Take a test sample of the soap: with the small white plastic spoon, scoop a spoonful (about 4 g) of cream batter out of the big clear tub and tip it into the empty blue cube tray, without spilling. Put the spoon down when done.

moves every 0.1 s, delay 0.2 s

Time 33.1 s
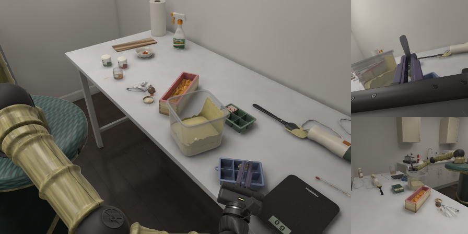C539 R553640374534474590594511468008e466616310

hold
hold
hold
hold
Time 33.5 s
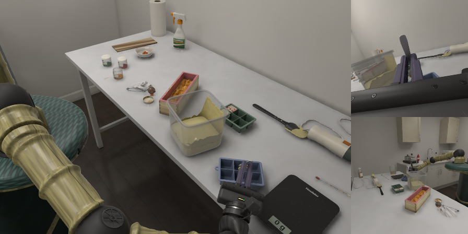C539 R553640374534474590594511468008e466616310

hold
hold
hold
hold
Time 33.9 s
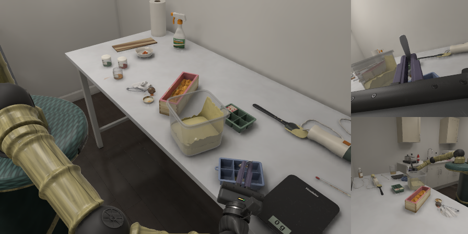C539 R553640374534474590594511468008e466616310

hold
hold
hold
hold
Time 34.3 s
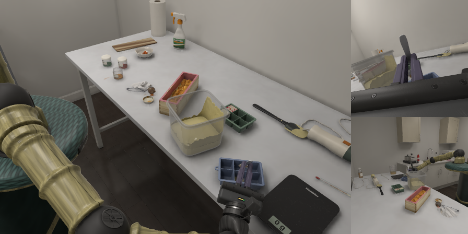C539 R553640374534474590594511468008e466616310

hold
hold
hold
hold
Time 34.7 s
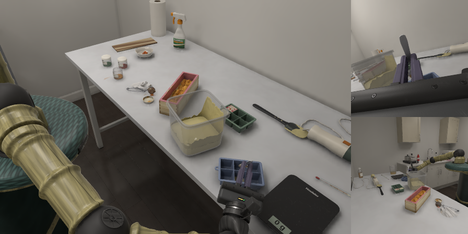C539 R553640374534474590594511468008e466616310

hold
hold
hold
R501498502497500501500
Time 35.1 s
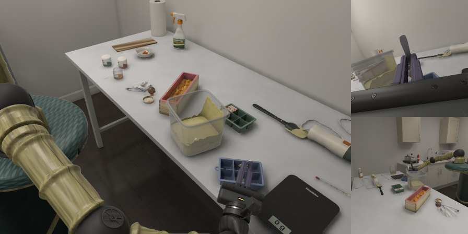C539 R553640374534474590594511468008e466616310

R501497505493500501500
R501495508487500502500e498474491
R501493512481500503500
R502490515476500504500
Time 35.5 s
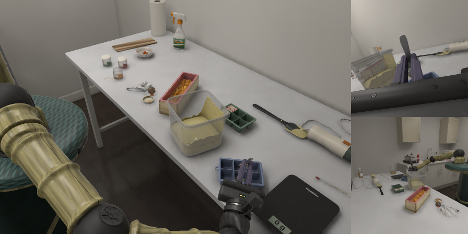C539 R554638376534487593594509467008e467610308

R502488518473500504500
R503487519472500504500
R503485518472500504500
R503485519471500505500
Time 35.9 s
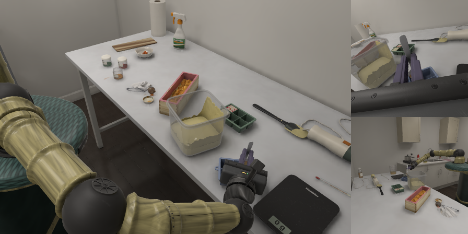C539 R555634383534521592594502465008e470584308

R502484519471500505500
R500483521472499504500
R496483522472498504500
R492483526471497503500
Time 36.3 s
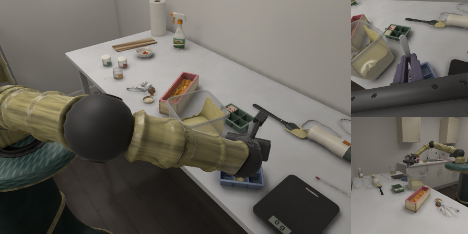C539 R555628391531559575594493466008e474552327

R487482529471496503500
R482482532472495503500
R478484534473494502500
R473488536475492501500
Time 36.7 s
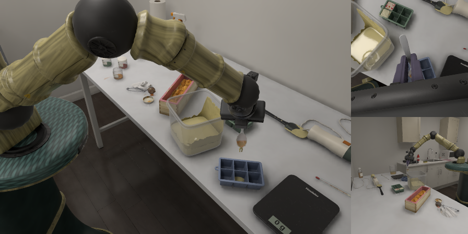C539 R550620403525585546596485476008e472528359

R468492538476489500500
R463498540478487499500
R460502542481486498500e477488549
R458505543483485498500
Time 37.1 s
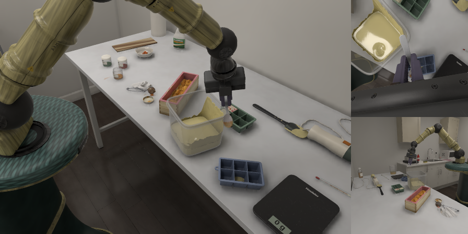C539 R537616419521596517598480496008e463518387

R458506543483484498500
R457506544484484497500
R456506545487484497500
R455506544490483497500
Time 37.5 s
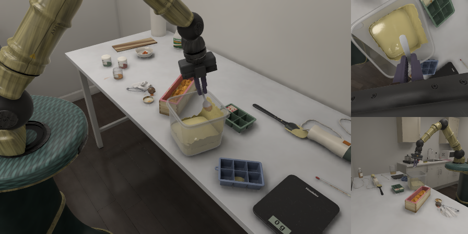C539 R517619440524597496594478527008e452515406

R455507542491483497500
R454508543493483497500
R453509543495484497500e476502525
R455512542496484497500
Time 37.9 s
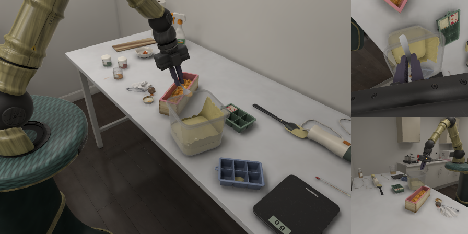C539 R500622456529595491584479549008e440515421

R457515541496485497500
R459522540496487497500
R461528538496489497500
R464534536497490497500
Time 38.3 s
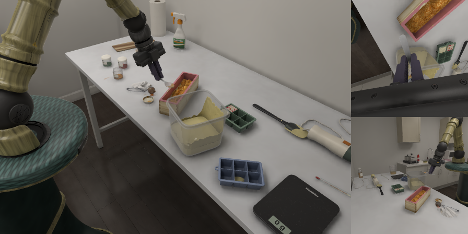C539 R482629474535593492570479568008e430518433

R466538535497491497500
R467540534497492497500
R469539533498493497500
R474537530499494497500e483534529
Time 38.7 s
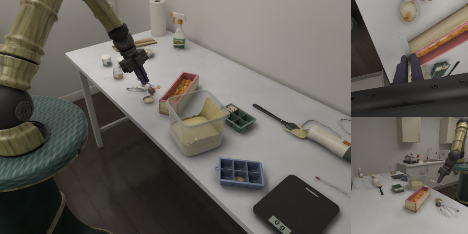C539 R465647491541591493558480579008e421531449

R479534527499495498500
R486532524499496498500
R490530520499497498500
R494527516
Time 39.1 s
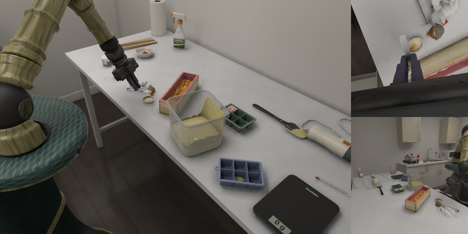C539 R457661502545589494552479583008e415545460

R497523512500499499500
R499518508
R499513504
R500508501500500500500
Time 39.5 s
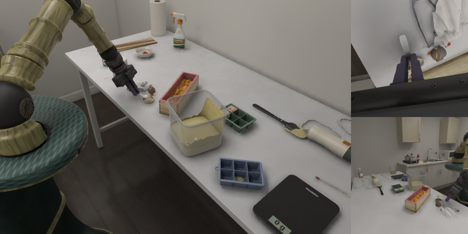C539 R456670507546589494551479584008e413556466

R500504500
R500501500
R500500500
hold
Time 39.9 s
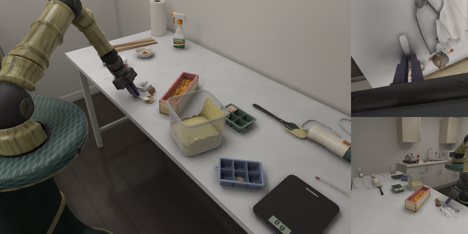C539 R456672507546589494551479584008e413558466

hold
R500500500500500500514
hold
hold
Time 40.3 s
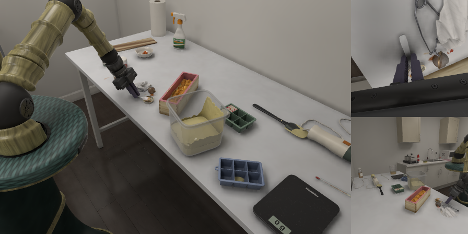C539 R456672507546589494551479584012e413558466

hold
R499498499
R498495500
R496491500
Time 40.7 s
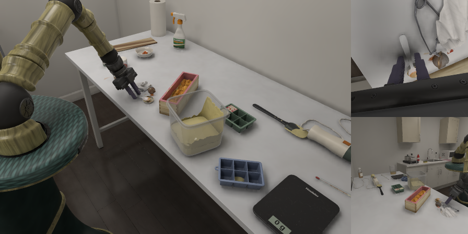C539 R456672507546589494551479584022e412558466

R494486500
R492479498500500500510
R490473494
R490467490500500500522
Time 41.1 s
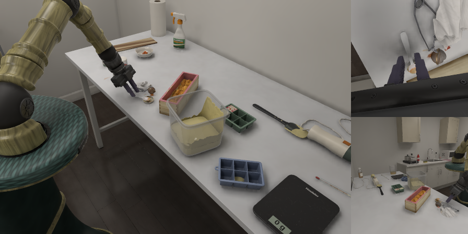C539 R453665507546589494551479584032e411553465

R491463487e496466483
R492464486500500500511e498468482
R493468487
R494474490499500500504
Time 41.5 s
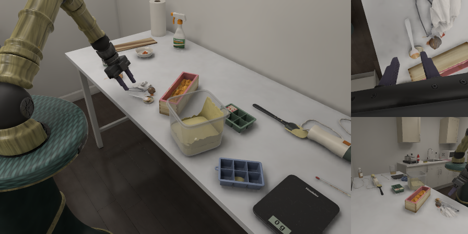C539 R450652502546589494551479584056e408539458

R496482493
R498490496
hold
hold
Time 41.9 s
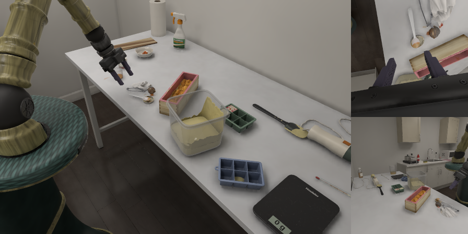C539 R448643499546589494551480584060e407532453

hold
hold
hold
hold
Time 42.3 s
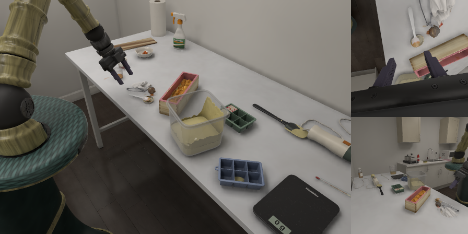C539 R448643499546589494551480584060e407532453

hold
hold
hold
hold
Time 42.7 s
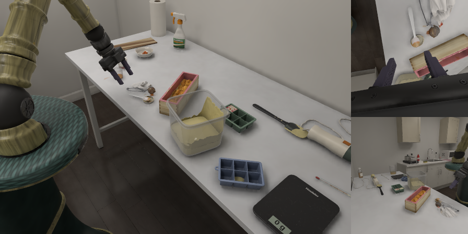C539 R448643499546589494551480584060e407532453

hold
hold
hold
hold
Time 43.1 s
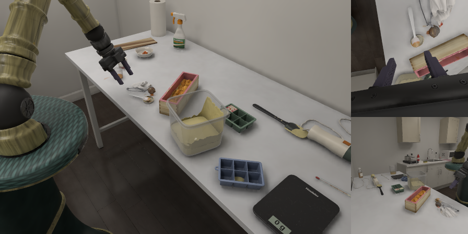C539 R448644499546589494551480584060e407532453

hold
hold
hold
hold
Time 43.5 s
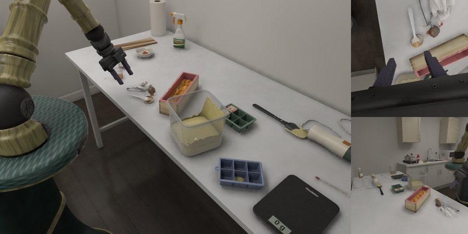C539 R448644499546589494551480584060e407532453

done
